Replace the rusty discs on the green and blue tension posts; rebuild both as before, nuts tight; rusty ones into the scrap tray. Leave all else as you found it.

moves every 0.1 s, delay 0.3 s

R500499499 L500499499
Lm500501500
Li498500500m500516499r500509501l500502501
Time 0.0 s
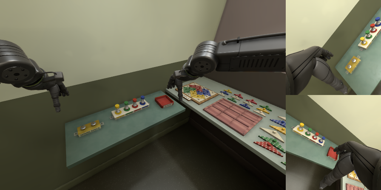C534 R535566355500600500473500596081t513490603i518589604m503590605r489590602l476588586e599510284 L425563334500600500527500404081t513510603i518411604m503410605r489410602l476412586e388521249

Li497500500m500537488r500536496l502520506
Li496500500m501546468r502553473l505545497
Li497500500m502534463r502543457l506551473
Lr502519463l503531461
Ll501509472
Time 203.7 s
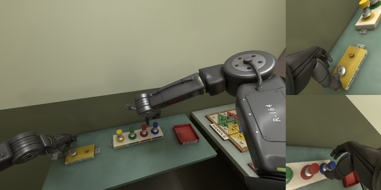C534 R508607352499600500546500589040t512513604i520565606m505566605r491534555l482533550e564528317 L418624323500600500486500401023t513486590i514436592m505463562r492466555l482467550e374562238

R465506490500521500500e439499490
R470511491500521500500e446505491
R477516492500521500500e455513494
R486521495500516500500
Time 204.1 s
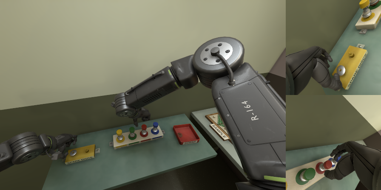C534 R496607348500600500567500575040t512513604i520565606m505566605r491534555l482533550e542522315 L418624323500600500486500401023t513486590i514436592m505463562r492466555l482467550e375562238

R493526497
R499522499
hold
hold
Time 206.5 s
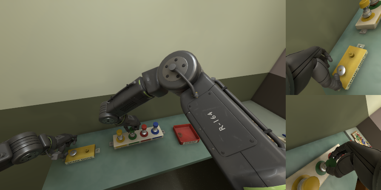C534 R486617346500600500582500558020t513522604i520554605m505555605r491534553l482533548e525528314 L418624322500600500486500401023t513486590i514436592m505463562r492466555l482467550e375562238

R501499499500430501500r500500498l500500498e576520519
R501499499500429501500e583532516
R501499499500428501500e580534509
R502499499501428501500r500501498l500501498e571532502
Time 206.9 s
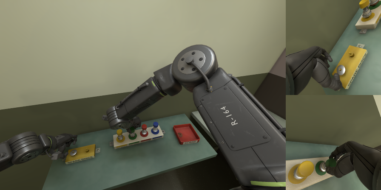C534 R486617346501600499539500592020t513522604i520554605m505555605r492534550l482534546e536526317 L418624323500600500486500401023t513486590i514436592m505463562r492466555l482467550e375562238

R502499499501430501500e557525497
R502499499501437502500
R502499500500445502500
R502499501500451502500r500501500e510499497
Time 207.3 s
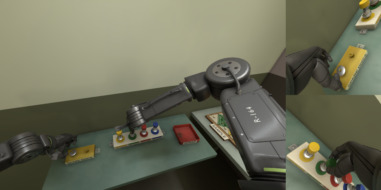C534 R486617345501600498460502592020t512522604i520554605m505555605r492534548l482534544e561536320 L418624323500600500486500401023t513486590i514436592m505463562r492466555l482467550e374562238

R501499502501453502500e513523501
R501499502501453502500
R501499501500451502500
R501499501499444501500
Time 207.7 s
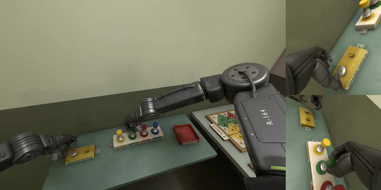C534 R486617345502600499412502547020t512523604i520554605m505556605r492535547l482535543e570537319 L418624322500600500486500401023t513486590i514436592m505463562r492466555l482467550e375562238

R501499500498438501500
R501499500498441502500
R501499500498451502500t500516495i499489497m500492497e466520508
Rt500506498i499496499m500497499
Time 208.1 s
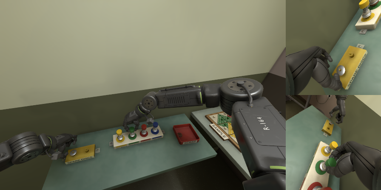C534 R486617346502600501400502493020t514522604i520555605m505555605r492535547l482535543e573551321 L418624323500600500486500401023t513486590i514436592m505463562r492466555l482467550e374562238

R501499500499489501500t500499500i499500500m500501500
R501499499499505501500t500499500i499501500m500501500
R501499499499518500500t499498500i500501500m500501500
R501499500500536500500t499498500i500502500m500502500e524489495
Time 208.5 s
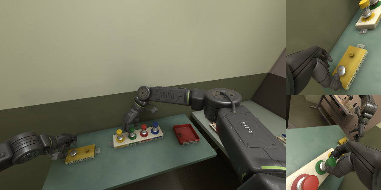C534 R486617346501600501420501440021t514522604i521555606m505556605r492535547l482535543e564559323 L418624323500600500486500401023t513486590i514436592m505463562r492466555l482467550e375562238

R501499500500552499500t499496500i500505500m500504500r500500501l500500501
R501499499500558500500i500505499l500500502e524466492
R500498498500556502500t499498500r500499505l500499502
R500498498500552502500i500501500r500499504l501498505
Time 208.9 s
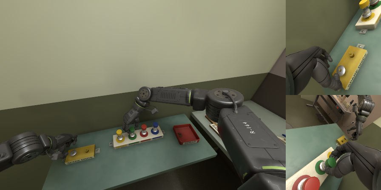C534 R486617346501600500412501453026t514520604i520558606m505558605r492535547l482535543e567558322 L418624322500600500486500401023t513486590i514436592m505463562r492466555l482467550e374562238

R500498497500549502500l500499503e495465496
R500499497499547502500r500500502e500489498
R500499498500548502500i500499500l500500501
R500498500501555501500r500500502
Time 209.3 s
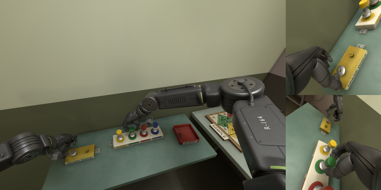C534 R486617346502600501401502515033t513517604i520563605m505561605r492534551l482534546e573545320 L418624323500600500486500401023t513486590i514436592m505463562r492466555l482467550e374562238

R499497501502563501500r500499503l501499502
R499497501502569501500r500500502l500500501e465507510
R499498501502572501500r500500501l500500501e446492509
R499499500502573500500l500500501e430474504
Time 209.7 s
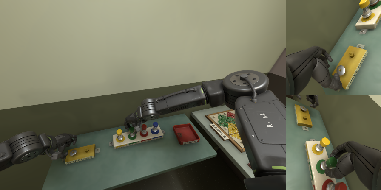C534 R486617345502600498424502564032t513517604i520562605m505562605r492534553l482533548e572543319 L418624323500600500486500401023t513486590i514436592m505463562r492466555l482467550e374562238

R500499500502573499500e419463496
R501498500502573498500e415460487
R502497500502572498500t500501500i500497500m500498500e418467481
R501496500502563499500t500504500i500494500m500495500e433479481
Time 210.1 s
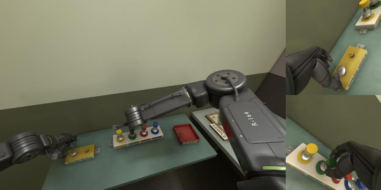C534 R486617345500600498492502600032t513517604i520562605m505562605r492534555l482533550e558542322 L418624323500600500486500401023t513486590i514436592m505463562r492466555l482467550e374562238

R500496499501550499500m500495500e450489483
R500497499501532500500t500504500i500494500m500495500e469495489
Rt500498500i500494500m500495500
R501499499500506500500i499494500m500499500
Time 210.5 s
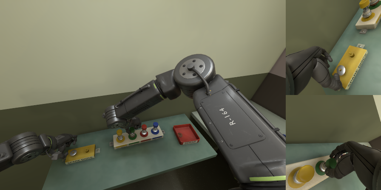C534 R487618346500600500565500576029t513518604i520559605m505559605r492534555l482533550e533531318 L418624323500600500486500401023t513486590i514436592m505463562r492466555l482467550e375562238

Rt500504499i499498499m500498499
Rt501514497i499494497m500494497r500500498l500500498
Rt502521494i498490496m499490495l501500498
R500499498500495500500t501513497i499492498m499492497r500500497
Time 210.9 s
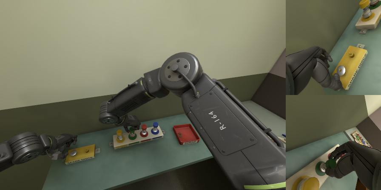C534 R486617346500600501583500555024t513518604i521554606m505556606r492534555l482533550e526530315 L418624323500600500486500401023t513486590i514436592m505463562r492466555l482467550e375562238

R501499499500484500500t501511498m500493498l501501498
R501499499500469500500r500500498
R501499499500452500500t500512497i498492497m500492497r500500498l500500498e528489503
R501500499499439500500t500514496r500500498l500500498e547497510
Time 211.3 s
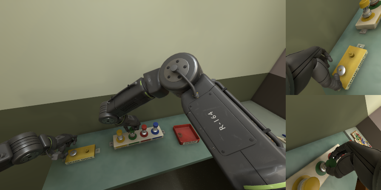C534 R486617346500600500583500556020t513522604i520554605m505555605r492534553l482533548e526530315 L418625322500600500486500401023t513486590i514436592m505463562r492466555l482467550e375562238

R501499498499432500500r500500498e563507514
R501499498499429501500r500500498l500500498e577523516
R501499498500428501500e583534513
R502499499501428501500r499501498l500501499e579534506
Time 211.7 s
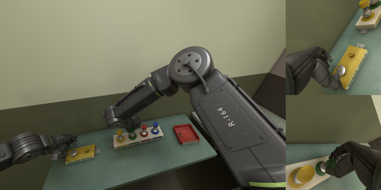C534 R486617346501600500550500587021t513521604i520553605m505555605r492534551l482533546e534527316 L418624323500600500486500401023t513486590i514436592m505463562r492466555l482467550e375562238

R503499499501428501500e567528499
R503499499501432501500
R503500499500440502500
R502499500500449502500t500512497r500501499l500501499e511495496
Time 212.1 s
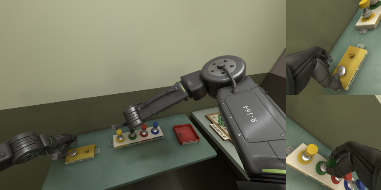C534 R486617345501600498472502596021t513521604i520554605m505555605r492534549l482533544e558534320 L418624322500600500486500401023t513486590i514436592m505463562r492466555l482467550e374562238

R502499501500454502500e510511500
R501499502501455502500e517538503
R501499502500453502500e516558505
R502499502499449502500
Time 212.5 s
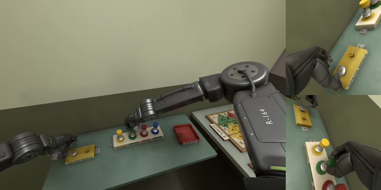C534 R486617345502600499416502554020t512522604i520554605m505556605r491535548l482535543e569536319 L418624322500600500486500401023t513486590i514436592m505463562r492466555l482467550e375562238

R502499501499442502500
R502499500499438502500
R502499500498444502500e466522509
R501499500498457502500t498508498i499494499m500496499
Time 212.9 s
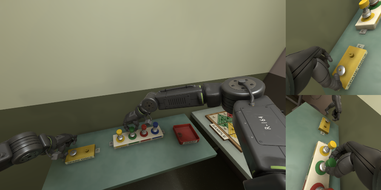C534 R486617346502600501400502504021t514521604i520554605m505555605r491536547l482535543e573550320 L418624323500600500486500401023t513486590i514436592m505463562r492466555l482467550e374562238

Rt500502500i500499500m500499500
R501499500499494501500t500499500i500501500m500501500
R501499500500509500500t500498500
R501499500500523500500t499498500i500502500m500502500e516491497
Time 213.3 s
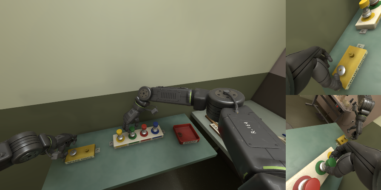C534 R486616346501600501416501445021t515522604i520555605m505555605r491536547l482535543e566558323 L418624323500600500486500401023t513486590i514436592m505463562r492466555l482467550e374562238

R501499500500541500500t499497500i500502500m500502500
R502500499500554500500i500503500m500503500
R501499499500558501500e522466492
R500498498500555502500
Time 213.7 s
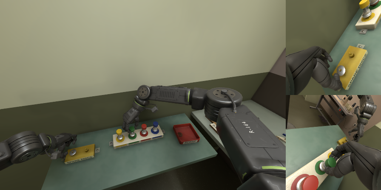C534 R486616346500600500415501447025t515520604i521557606m505557605r491536547l482535543e566558322 L418623323500600500486500401023t513486590i514436592m505463562r492466555l482467550e374562238

R500498497500551502500i500501500m500502500r500500501l500500501e496455495
R500499496499549502500t499500500i499501500r500500503l500499503e495472497
R500498497499548501500r500499503l500499502e498497500
R500498499500551501500r500498505l501498504
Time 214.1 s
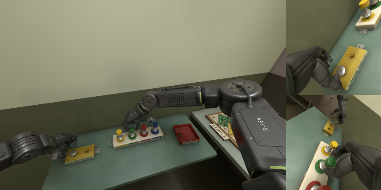C534 R486617346502600501400502505030t515517604i521560606m505560605r491536547l482535543e573548320 L418624322500600500486500401023t513486590i514436592m505463562r492466555l482467550e374562238

R500498501502559501500t499500500i500501500r500499504l500499503
R499497502502567502500r500499504l500500503e473510509
R499497502503571501500r500500502l500500501e456501510
R499498501502573501500r500500502l500500501e438483507
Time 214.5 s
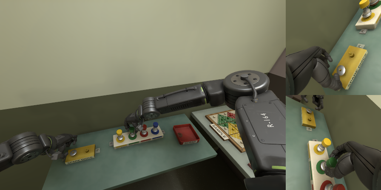C534 R487618345502600498418503556031t514517604i520561606m505562605r492534551l482534546e573543319 L418624323500600500486500401023t513486590i514436592m505463562r492466555l482467550e374562238

R499498500502573500500e425469501
R501498499502573499500l501500501e417461493
R502498499502573498500e416463485
R502497500502569498500t500504500i500494500m500495500l501499501e424472481
